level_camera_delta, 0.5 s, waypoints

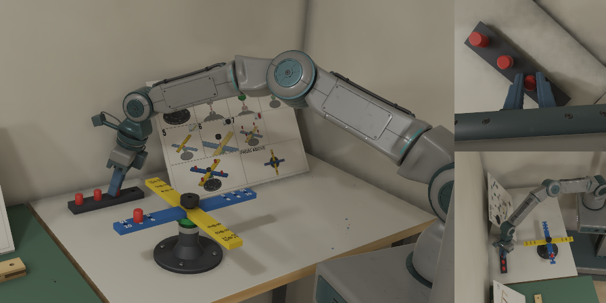R -233 607 1267, -30 95 6, 17 -1 98, 17. Camera 641, 2 37 93, 100 -5 0

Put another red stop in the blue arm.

R516423491500500500483
